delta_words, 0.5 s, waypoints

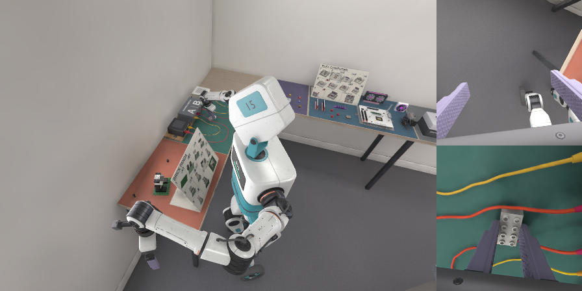R -7 1203 1469, 22 95 24, -73 0 68, 30. L -202 881 308, 0 100 0, -21 0 98, 128. Base. Camera 2029, 3 73 69, 100 -4 0

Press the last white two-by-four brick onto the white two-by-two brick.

R left 3 up 43 near 6 tipaway 0 close 10 L right 0 tipaway 0 B500500500
